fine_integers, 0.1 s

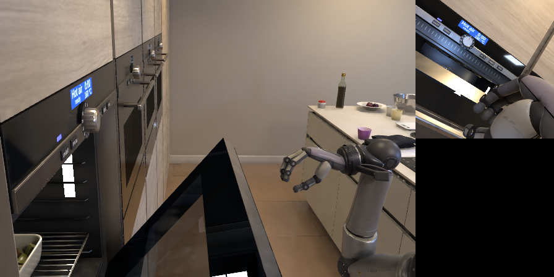R 301 -350 1287, 71 18 -68, 71 -24 67, 17, tips 13 24 104, 18 53 104, 3 55 105, -10 56 102. Camera 520 374 1604, -6 -95 -29, -100 5 2
30091,-34999,128728,19850,16808,10123,1710,1308,2428,10385,1762,5306,10448,341,5491,10498,-1047,5593,10236

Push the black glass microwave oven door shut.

30959,-36737,121694,17432,17667,8590,2008,1258,2268,10473,1763,5551,10478,341,5561,10546,-1049,5581,10239
